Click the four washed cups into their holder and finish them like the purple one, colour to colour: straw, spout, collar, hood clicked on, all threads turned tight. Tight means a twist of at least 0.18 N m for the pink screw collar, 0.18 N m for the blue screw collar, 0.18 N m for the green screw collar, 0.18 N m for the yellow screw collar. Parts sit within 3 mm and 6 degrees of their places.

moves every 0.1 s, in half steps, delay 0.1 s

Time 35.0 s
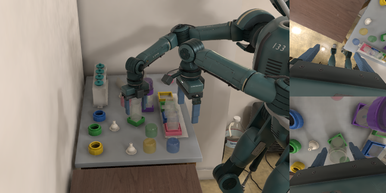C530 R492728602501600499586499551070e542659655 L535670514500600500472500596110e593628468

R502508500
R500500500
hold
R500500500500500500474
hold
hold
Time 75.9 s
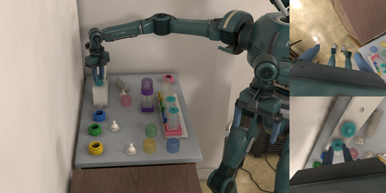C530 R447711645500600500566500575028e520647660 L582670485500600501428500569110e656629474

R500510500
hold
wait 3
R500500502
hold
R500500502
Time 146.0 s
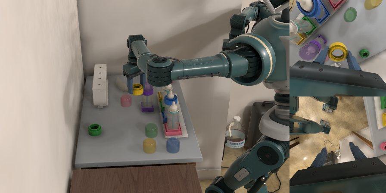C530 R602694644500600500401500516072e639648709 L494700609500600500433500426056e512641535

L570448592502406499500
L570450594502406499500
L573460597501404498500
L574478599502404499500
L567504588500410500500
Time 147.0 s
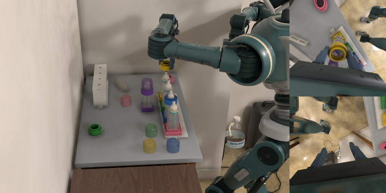C530 R602694644500600500401500516072e639649709 L526697651500600500570500429056e514639577

L500548500e499516502
L500526500
hold
hold
hold
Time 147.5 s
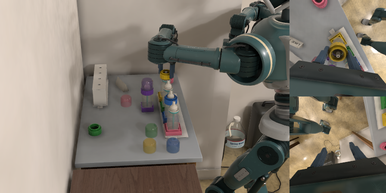C530 R602694644500600500401500516072e639649709 L526707651500600501573500431056e514643577

L501506498
L503514495
L501520496
L499518498
L499522498498500501500
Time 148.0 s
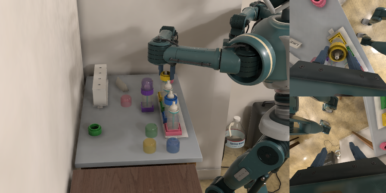C530 R602694644500600500401500516072e639648709 L527710651500600501573501431056e514644577

L500520500
L501508502
L502502499500500500505
L500502500
hold
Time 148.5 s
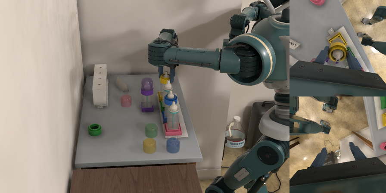C530 R602694644500600500401500516072e639648709 L527713650500600500573500431056e514645577

hold
hold
L500502500500544500500
L500502500500590500500
L500502500500604500500
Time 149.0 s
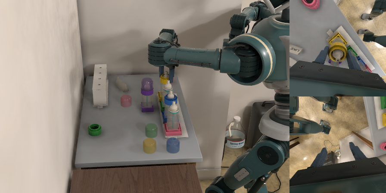C530 R602694644500600500401500516072e639649709 L527713650500600500546500411056e514645577

L500502500500608500500
L500502500500606500500
L499502498500606500500
L499502498500606500500e499496498
L500502500500606500500
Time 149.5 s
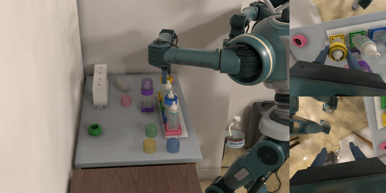C530 R602694644500600500401500516072e639649709 L527713650500600500458500409056e514646577

L500502500501608502500
L500502500501606502500
L500504500498606501500
L498504501498606501500
L498504501500606500500
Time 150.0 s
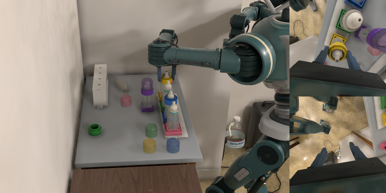C530 R602694644500600500401500516072e639648709 L526713650500600500400500498056e514645577

L498504501500606500500
L500504500498604501500
L500504500499606502500e501496502
L500504500500606500500
L498504501500608500500
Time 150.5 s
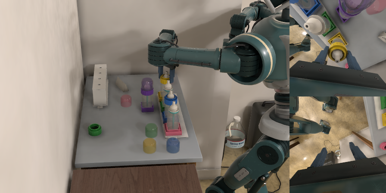C530 R602694644500600500401500516072e639648709 L526713650500600500437500577056e514645577

L498504501500606500500
L501504502501606502500
L501504502499608502500
L501504502498608501500
L500504500500606500500
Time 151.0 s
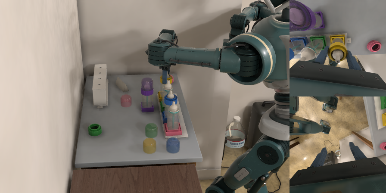C530 R602694644500600500401500516072e639648709 L526713650500600500533500594056e514645577

L500504500500604500500
L500504500500606500500e500496500
L500504500500598500500
L500504500500562500500
hold
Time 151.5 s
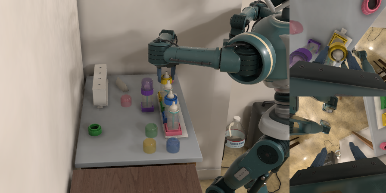C530 R602694644500600500401500516072e640648709 L526714650500600500596500529056e514644577

hold
L500502500501500502500
hold
L500502500500500500500
hold
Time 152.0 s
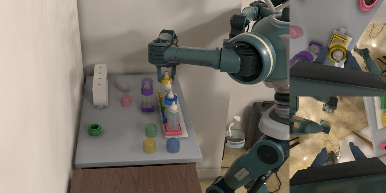C530 R602694644500600500401500516072e640648709 L526714650500600500597500525056e514644577

hold
L500502500500498500512
L500500500500492500500
L500500500500456500500
L500498500500416500500
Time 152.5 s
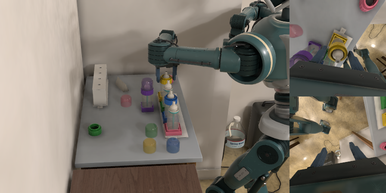C530 R602694644500600500401500516072e640648709 L526714650500600500595500532068e514645577

L500500500500400500500
L501500502501398502500
L501500502502396501500
L500500500502396499500
L498500499502396499500
